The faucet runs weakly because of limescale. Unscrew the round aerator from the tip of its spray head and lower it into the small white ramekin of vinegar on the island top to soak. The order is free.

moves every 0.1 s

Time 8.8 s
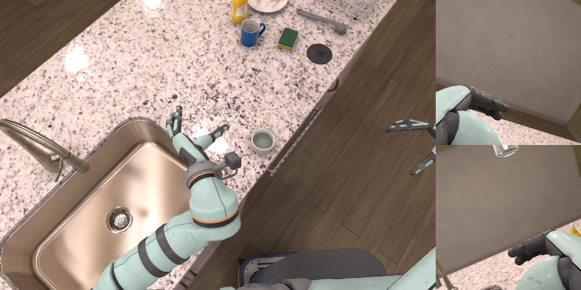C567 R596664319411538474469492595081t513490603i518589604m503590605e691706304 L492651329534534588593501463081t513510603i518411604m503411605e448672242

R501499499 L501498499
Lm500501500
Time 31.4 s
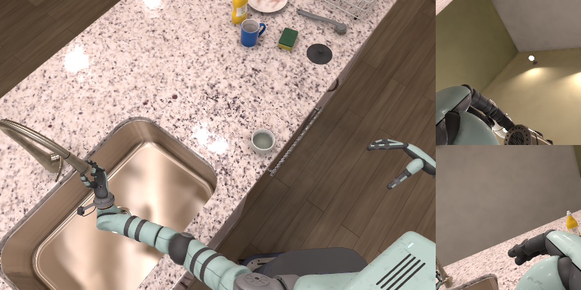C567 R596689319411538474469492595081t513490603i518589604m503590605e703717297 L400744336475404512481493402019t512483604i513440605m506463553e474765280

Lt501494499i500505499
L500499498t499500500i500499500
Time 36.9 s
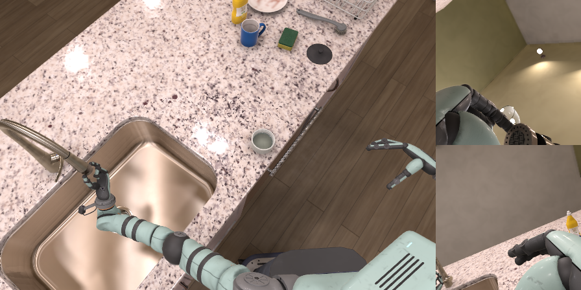C567 R596689319411538474469492595081t513490603i518589604m503590605e703717297 L402748336477403512474495404019t513483605i512440605m505462553e471762280

L516507503497501508500e500498502
L523505507495502513500
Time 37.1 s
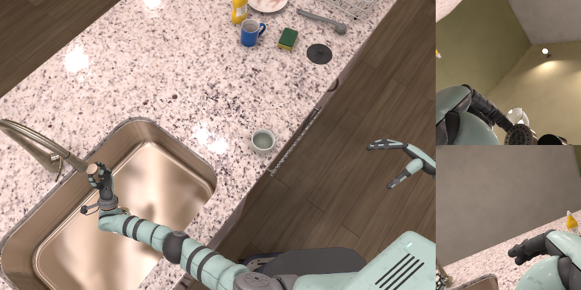C567 R596689319411538474469492595081t513490603i518589604m503590605e703717297 L406750338484402514473490404019t513483605i512440605m505462553e471761281

L526501510494501516500
L527499511493501517500
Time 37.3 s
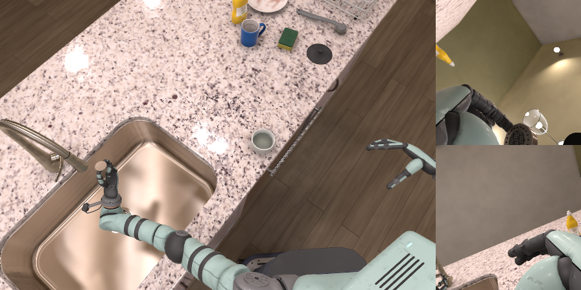C567 R596689319411538474469492595081t513490603i518589604m503590605e703717297 L412750340496402519474482405019t513483605i512440605m505462553e472762281

L527499511494502518500
L527500510494502518500
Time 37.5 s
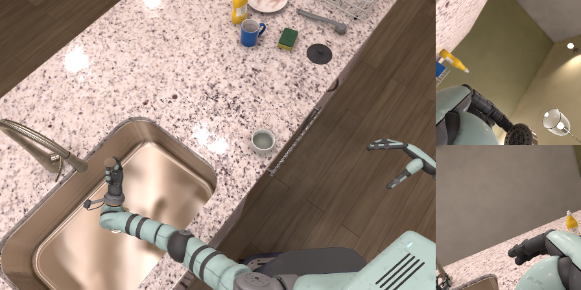C567 R596689319411538474469492595081t513490603i518589604m503590605e703717297 L419751343510403524476474406019t513483605i512440605m505462553e474764282

L528501510494502518500
L528502511495502518500
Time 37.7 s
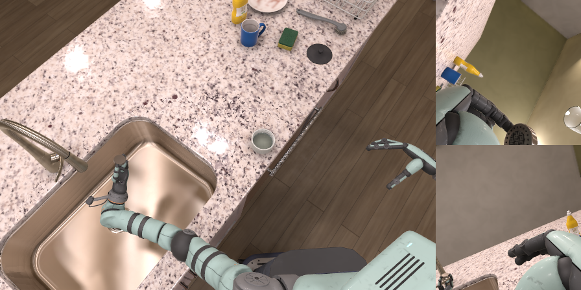C567 R596689319411538474469492595081t513490603i518589604m503590605e703717297 L425752346523407528479467408019t513483605i512440605m505462553e476765282

L527503511495502517500t500480494
L527504511495502517500
